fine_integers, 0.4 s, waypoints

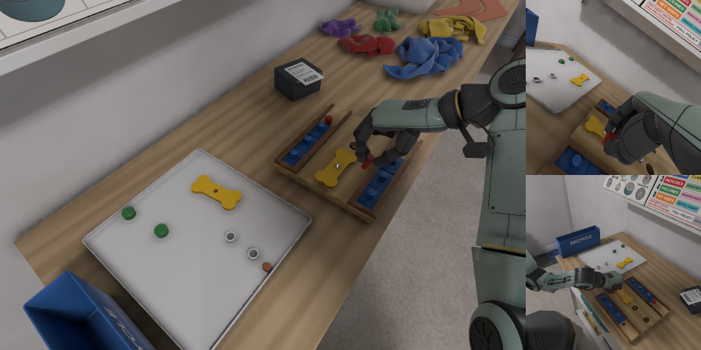R 503 -343 123, 13 7 -99, 97 18 14, 12, tips 19 41 148, 31 72 150, 8 71 150, -13 52 68. Base. Camera 362 101 573, 47 -42 -78, -69 -72 -3
50325,-34324,12266,19626,23665,2098,1156,1889,4079,14838,3117,7159,15017,755,7131,14951,-1334,5216,6773,0,0,0

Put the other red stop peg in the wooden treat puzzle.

48024,-47377,10015,22263,20325,2616,0,2013,4989,14608,3007,6657,14871,740,6687,14765,-1333,5156,6764,17,2,0
